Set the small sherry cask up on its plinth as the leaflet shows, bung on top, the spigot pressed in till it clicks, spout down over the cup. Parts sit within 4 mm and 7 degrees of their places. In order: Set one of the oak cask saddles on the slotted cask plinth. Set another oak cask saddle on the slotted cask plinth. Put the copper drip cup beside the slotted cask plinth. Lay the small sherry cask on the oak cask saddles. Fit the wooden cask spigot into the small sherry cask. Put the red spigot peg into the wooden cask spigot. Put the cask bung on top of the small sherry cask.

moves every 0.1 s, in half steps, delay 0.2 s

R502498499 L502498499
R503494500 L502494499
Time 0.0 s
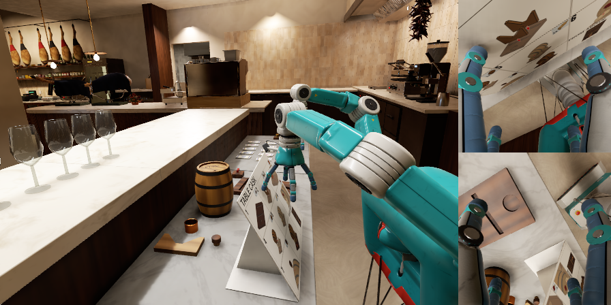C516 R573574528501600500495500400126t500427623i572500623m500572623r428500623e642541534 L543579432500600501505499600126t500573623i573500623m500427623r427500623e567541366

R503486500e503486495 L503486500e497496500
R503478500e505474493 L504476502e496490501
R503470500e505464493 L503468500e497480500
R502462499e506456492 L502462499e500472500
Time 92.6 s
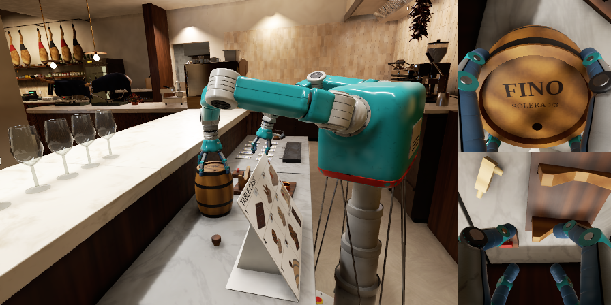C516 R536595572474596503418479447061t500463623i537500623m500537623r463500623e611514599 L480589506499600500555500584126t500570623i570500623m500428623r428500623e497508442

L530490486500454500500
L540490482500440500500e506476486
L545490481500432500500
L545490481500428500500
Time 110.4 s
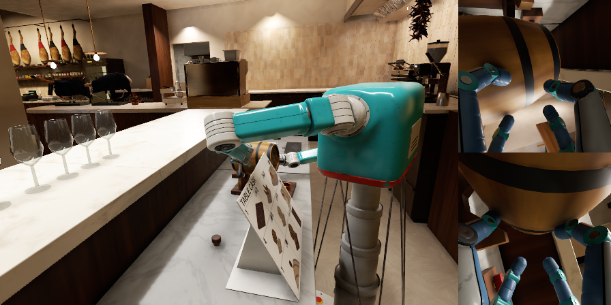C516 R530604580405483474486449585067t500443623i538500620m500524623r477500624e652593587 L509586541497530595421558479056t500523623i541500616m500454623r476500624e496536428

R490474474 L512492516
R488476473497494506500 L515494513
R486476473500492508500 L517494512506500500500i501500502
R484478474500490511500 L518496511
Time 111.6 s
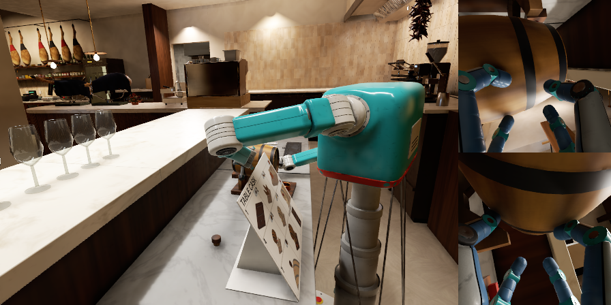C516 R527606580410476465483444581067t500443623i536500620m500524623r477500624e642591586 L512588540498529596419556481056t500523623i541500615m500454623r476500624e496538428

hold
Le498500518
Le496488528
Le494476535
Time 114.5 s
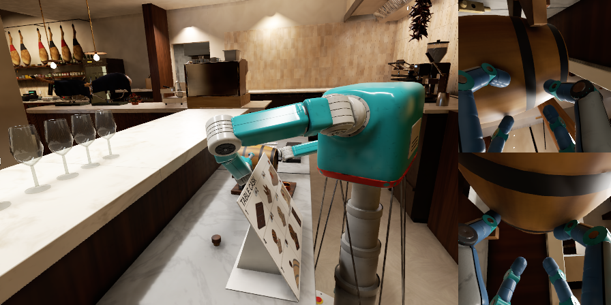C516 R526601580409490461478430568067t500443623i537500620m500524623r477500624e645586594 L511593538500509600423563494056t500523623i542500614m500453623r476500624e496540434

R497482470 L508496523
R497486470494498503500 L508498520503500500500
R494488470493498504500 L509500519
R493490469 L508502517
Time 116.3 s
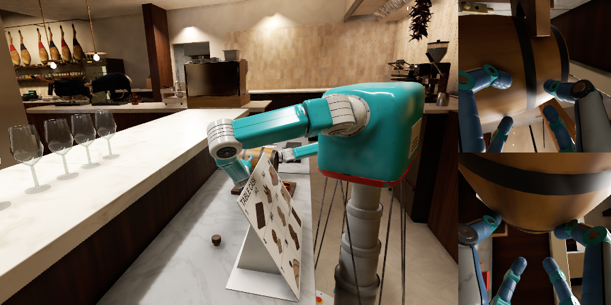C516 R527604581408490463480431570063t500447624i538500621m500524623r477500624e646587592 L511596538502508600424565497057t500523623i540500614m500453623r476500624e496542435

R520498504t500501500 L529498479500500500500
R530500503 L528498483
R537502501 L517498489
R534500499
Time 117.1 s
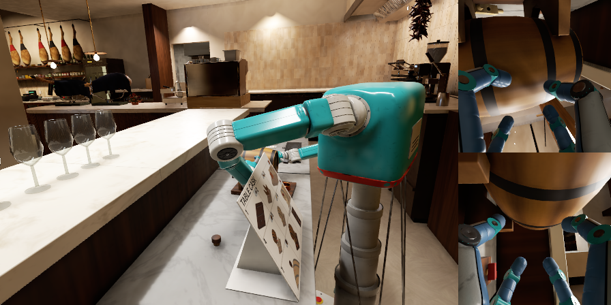C516 R536605582408489463480431570061t500449624i548500622m500524623r477500624e654588594 L517597534502507600424565496057t500523623i541500615m500453623r476500624e496543433

R512484513 L482484495496500504500
R524470526 L459468491490500507500
R533462535e536482524 L440452488487500509500
R531462534e533482521 L425438487487496509500
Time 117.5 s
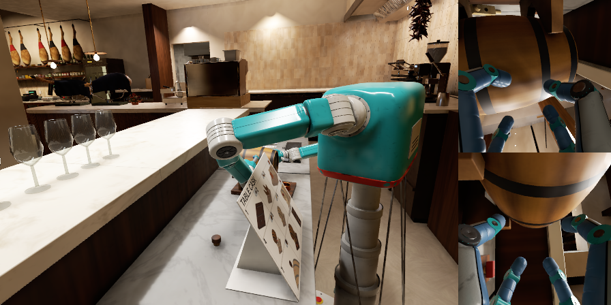C516 R538602585408490463480431569061t500449624i548500622m500524623r477500624e657586596 L512594533501511599423563494057t500523623i541500615m500453623r476500624e496538430

R519474521 L418424494489488502500
L419412504495480494500e505434479
R501496499 L426408514499474484500e506438492
L428406523498470477500e506442500
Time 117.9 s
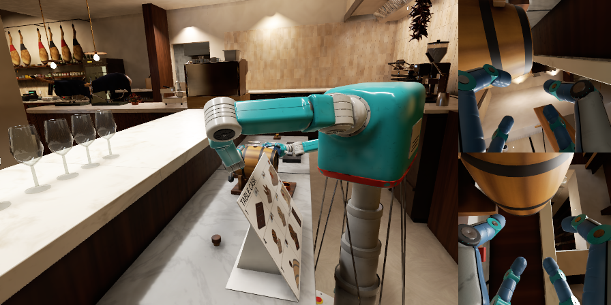C516 R542597590408490463480431569061t500449624i548500622m500524623r477500624e661584599 L495578532493518598423561483057t500523623i541500615m500453623r476500624e496523424

L427416518490474477500e508438503
L420426508478482479500e513428505
L425444493464496484500e517430501
L436448483454508491500
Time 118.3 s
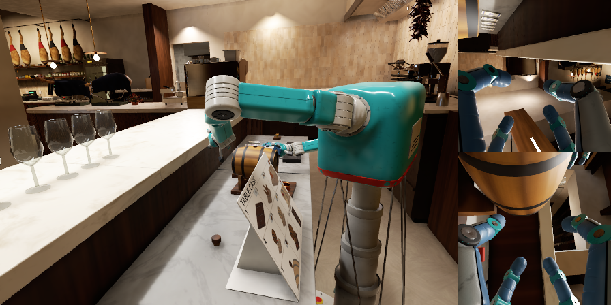C516 R542597590408490463480431569061t500449624i548500622m500524623r477500624e661584599 L479561536479528594438570465057t500523623i541500615m500453623r476500624e498510424

L454468480447510492500
L474490483448510494500
L496526490452510501500
L513560488460512510500
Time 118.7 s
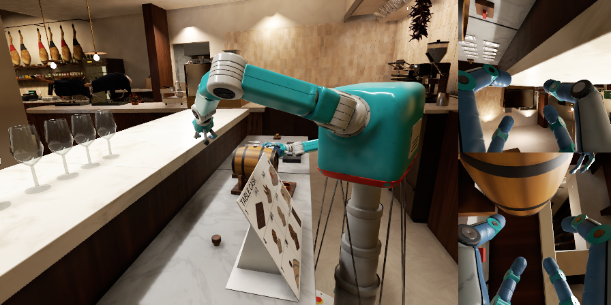C516 R542597590408489463480431569061t500449624i548500622m500524623r477500624e661584599 L468556532489564576439556444057t500523623i541500615m500453623r476500624e501497428

L523572487470512517500
L526568487477512519500
L520540492488508511500
hold
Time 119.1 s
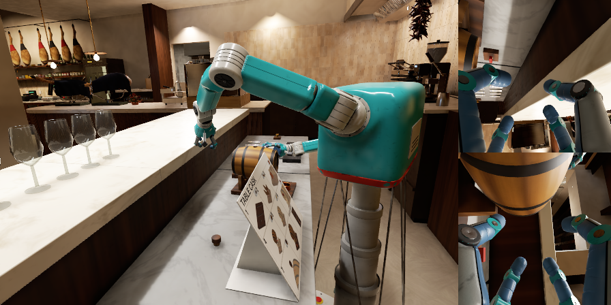C516 R542597590408490463480431569061t500449624i548500622m500524623r477500624e661584599 L472570530487577563430537439057t500523623i541500615m500453623r476500624e503492439

hold
L501498499499500501500
hold
L501496499500500500500
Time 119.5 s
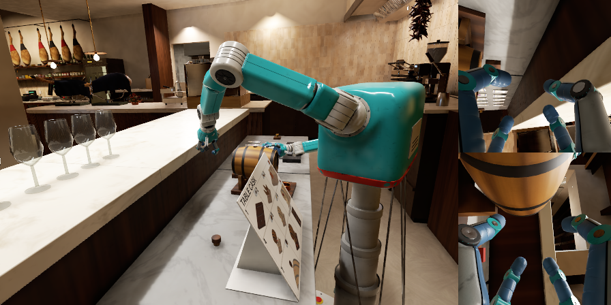C516 R542597590408490463480431569061t500449624i548500622m500524623r477500624e661584599 L473572529486578561428535440057t500523623i541500615m500453623r476500624e503492440

hold
hold
Rr499500500
Rt500497501i507500501m500507502r489500503
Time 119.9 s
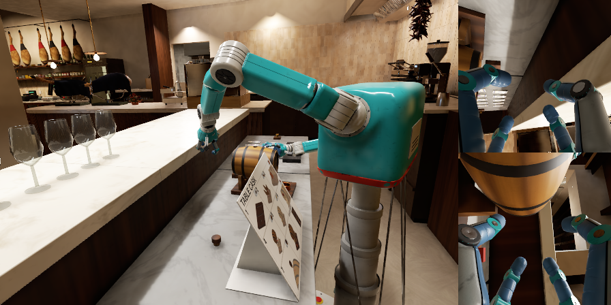C516 R542597590408490463480431569061t500449624i548500622m500524623r477500624e661584599 L473572529486578561428535440057t500523623i541500615m500453623r476500624e503492440

Rt500490501i521500500m500523504r464500503
Rt500483500i535500494m500539502r443500494
Rt500484499i533500491m500541498r443500484
Ri527500488r464500485
Rt500495499i517500489m500514496
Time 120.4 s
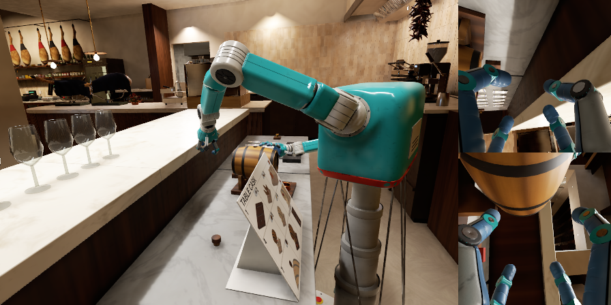C516 R542597590408490463480431569103t500435625i574500621m500552628r434500625e661584599 L473572529486578561428535440057t500523623i541500615m500453623r476500624e503492440

Ri509500493r491500493
Rr493500495
R501496504499502499500t500505500m500497500
R497484530490512493500t500512500m500489500
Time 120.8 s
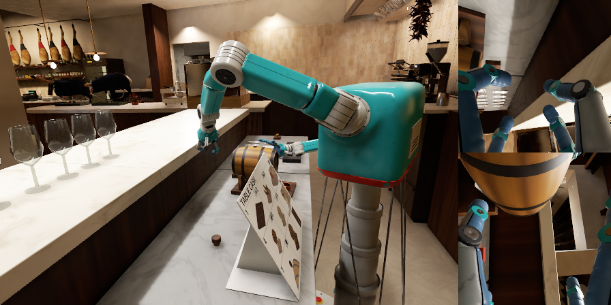C516 R542597590408490463480431569126t500427623i595500609m500572624r408500612e661584599 L473572529486578561428535440057t500523623i541500615m500453623r476500624e503492440

R495472559481522485500t500512500m500489500
R493468580471530480500t500510499m500490499
R492470589464534476500t500507499m500490499
R492476586461536473500t500505500m500490500
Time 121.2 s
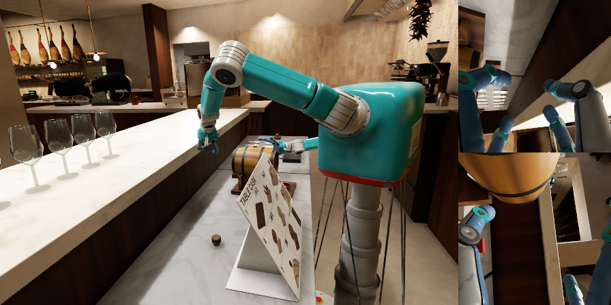C516 R541594599404494474483440578108t500439624i596500609m500561624r404500609e663580603 L473572529486578561428535440057t500523623i541500615m500453623r476500624e503492440

R493486580460538469500t500505500m500489500
R495498565460538469500t500506500m500488500
R498506554460536469500t500507500m500489500
R498516540460534466500t500508500m500488500
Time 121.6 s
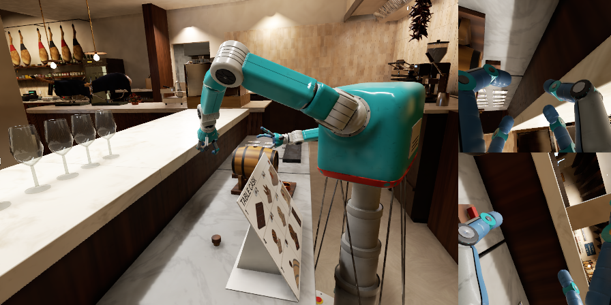C516 R538591618401512500496468595088t500447623i596500608m500549623r404500609e663569610 L473572529486578561428535440057t500523623i541500615m500453623r476500624e503492440

R502522528460534466500t500508500m500488500
R505528514460534463500t500507500m500495500e468444519
R510532502462532462500t500510500m500494500e463448515
R515532489463532460500t500512500e463456510
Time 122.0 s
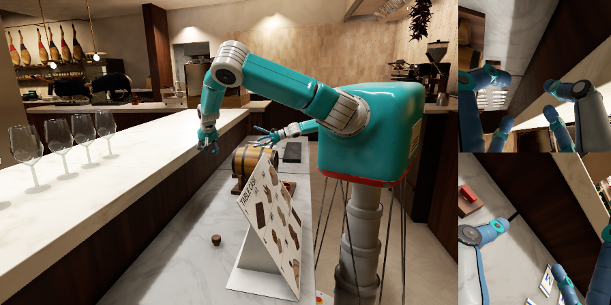C516 R538597626409539516516496599065t500457623i596500608m500535623r404500609e657557615 L473572529486578561428535440057t500523623i541500615m500453623r476500624e503492440

R519536477463532458500t500507499i499500501m500487497r501500501e462468503
R523534463466530458500t500502500i501500500m500498500r500500499e458476498
R525536450468528456500t500507498i499500501m500492497r501500500
R527534437469526452500t500502501i500500499m500504501r499500499
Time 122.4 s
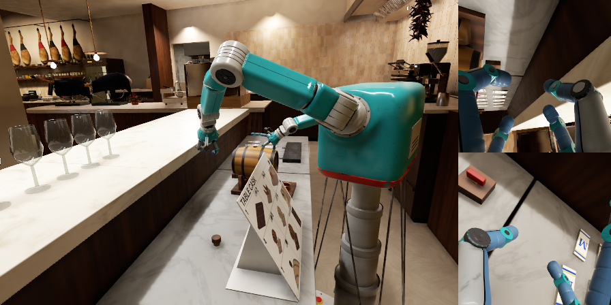C516 R542606623431570520540514590046t500467623i596500609m500527622r404500609e649549616 L473572529486578561428535440057t500523623i541500615m500453623r476500624e503492440

R526532425471526451500r498500498
R525532415474524448500t500498501i503500498r498500498
R523530408477522448500r497500497e425502469
R518522413482518454500i503500498
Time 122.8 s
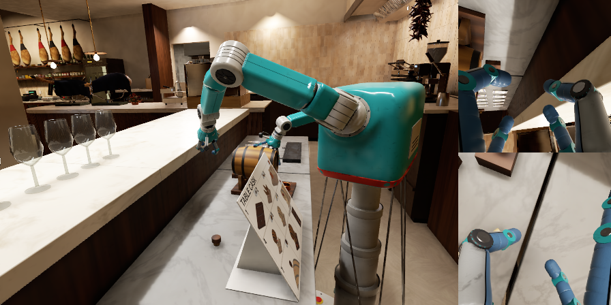C516 R548615609464592513562514577046t500470623i594500611m500529623r406500611e636549613 L473572529486578561428535439057t500523623i541500615m500453623r476500624e503492440

R513516426487514463500i501500499r497500497
R507508455494508479500r497500497
hold
hold
